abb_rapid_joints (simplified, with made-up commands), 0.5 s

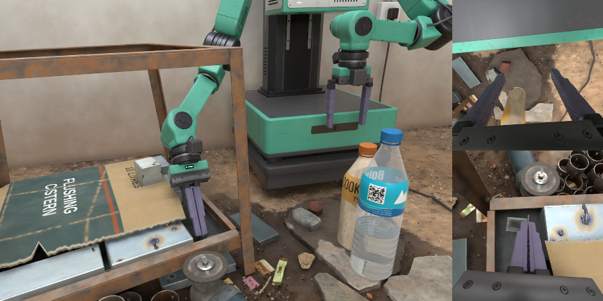R joints -1 18 29 48 -114 39 -81, 444 -408 92, 62 8 -78, 13 -99 0, 1. L joints 35 27 -87 124 36 -97 92, 270 -1 235, 0 0 -100, 0 100 0, 80. Torso joints 222. Camera 993 -455 471, -92 18 -36, 20 98 -3
T_ROB_R: MoveAbsJ [-0.5,17.8,29.0,47.8,-114.0,39.2,-80.7], v10, fine, tool0;
T_ROB_R: g_MoveTo 0.9;
T_ROB_L: MoveAbsJ [34.6,26.9,-86.9,123.7,36.2,-97.2,91.8], v10, fine, tool0;
T_ROB_L: g_MoveTo 80.0;
Set_torso [222.2];

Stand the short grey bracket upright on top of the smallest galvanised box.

T_ROB_R: MoveAbsJ [-9.4,18.2,30.0,65.6,-119.3,45.0,-67.3], v150, fine, tool0;
T_ROB_R: g_MoveTo 0.0;
T_ROB_L: MoveAbsJ [34.5,26.9,-86.9,123.7,36.2,-97.1,91.7], v10, fine, tool0;
